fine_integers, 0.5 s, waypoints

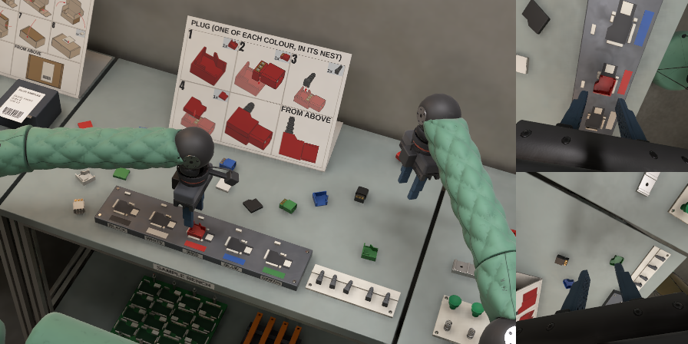R 886 -321 171, -9 11 -99, -78 -62 1, 40. L 698 113 81, 0 0 -100, -100 -1 0, 45. Base. Camera -426 -402 1532, 65 21 -73, 36 -93 5
88614,-32132,17077,-27716,13423,1975,4005,69789,11320,8091,-22316,22090,58,4467,0,0,0

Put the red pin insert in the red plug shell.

102446,-29290,12976,-21232,20819,2478,4004,71824,23165,10434,-26004,17587,6,4867,-12,-10,0
